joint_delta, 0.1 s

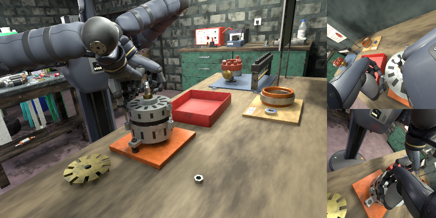R joints 95 33 -89 81 130 -91 -84, 497 -109 144, 1 0 -100, -69 72 -1, 0, tips 17 36 106, 18 57 108, 7 45 63, -10 43 56, -22 42 51. L joints 116 4 -107 102 94 -103 149, 458 14 143, 1 -1 -100, -54 -84 0, 0, tips 18 -36 106, 18 -57 108, 6 -45 63, -10 -43 56, -22 -42 51. Torso joints 608. Camera 1002 -344 345, -75 55 -37, 62 78 -9

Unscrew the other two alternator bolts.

R494457501451501416390500t500502499i500498499m500500501r500500500l501500500 L521457461433596496584500t500499499i501502499m500501500r500500500l500500500
